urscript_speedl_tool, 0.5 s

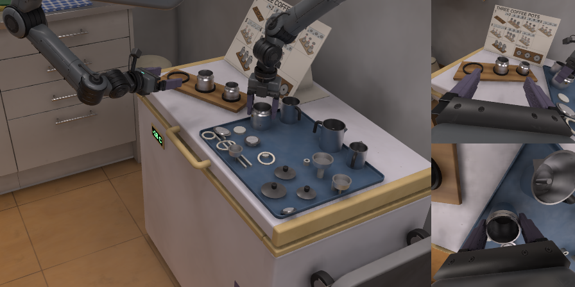R 172 897 1487, 0 100 0, 96 0 -28, 67. L -132 832 1584, 70 23 68, 70 0 -71, 94. Base. Camera 951, 2 57 82, 100 -3 0

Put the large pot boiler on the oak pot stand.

speedl(in_tool([0.005, -0.011, -0.087, 0.00, 0.00, 0.09]), a=5) # right
rq_move(103) # right
speedl(in_tool([0.000, 0.000, 0.000, 0.00, 0.00, 0.00]), a=5) # left
rq_move(0) # left
set_base([0.000, 0.000, 0.000])
